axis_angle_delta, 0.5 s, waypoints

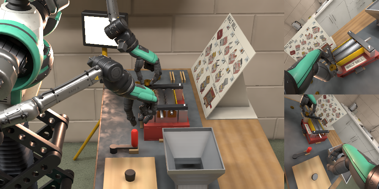R 414 -269 203, 0 0 -100, 82 57 0, 18, tips 15 31 124, 23 63 125, 6 64 125, -10 40 66, -21 39 60. L 455 68 149, 1 1 -100, -100 -1 -1, 17, tips 14 -29 124, 23 -60 125, 6 -61 125, -10 -43 56, -22 -42 51. Base. Camera 385 -1299 858, 3 87 -49, 100 -4 0

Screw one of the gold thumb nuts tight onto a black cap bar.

right position: 0.1 0.0 0.0; rotation: -0.80 0.59 -0.11 0.1; gripper: 1.8; thumb: 0.0 0.1 0.0; ring: 0.0 0.0 0.0; little: -0.1 0.0 0.0
left position: 0.0 0.0 0.0; rotation: -0.02 0.00 -1.00 51.5; gripper: 0.2; thumb: 0.2 -2.1 -0.6; index: -0.1 0.8 -0.3; middle: -0.1 1.1 -0.5; ring: 0.0 0.0 0.0; little: 0.0 0.0 0.0
base: 0.0 0.0 0.0
